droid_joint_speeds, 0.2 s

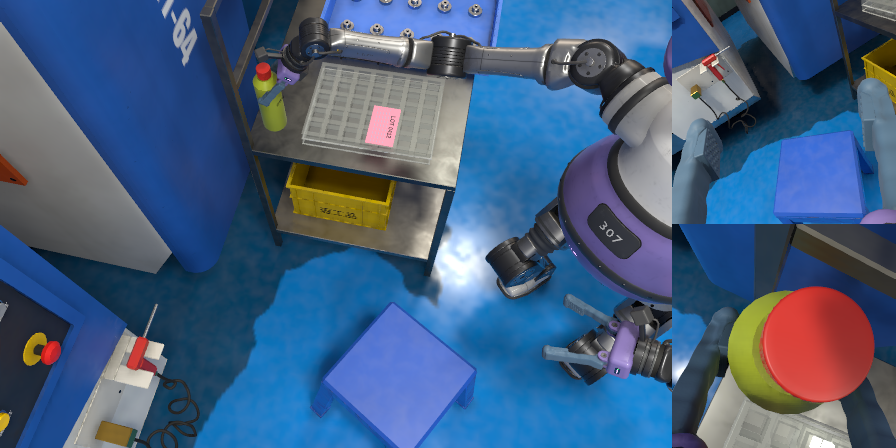R joints 45 54 -4 55 -143 69 6, 580 -751 883, 53 -34 -78, -54 -84 0, 63. L joints 19 9 0 135 -118 87 -29, 434 101 1000, 47 -83 -28, -88 -45 -16, 100. Torso joints 147. Camera 884 158 1989, -20 -40 -89, -85 52 -4

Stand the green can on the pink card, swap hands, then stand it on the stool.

[0.04, 0.02, -0.01, 0.01, 0.00, 0.05, 0.00, 0.55, 0.00, 0.00, 0.00, 0.00, 0.00, 0.00, 0.00, 0.00, 0.000]
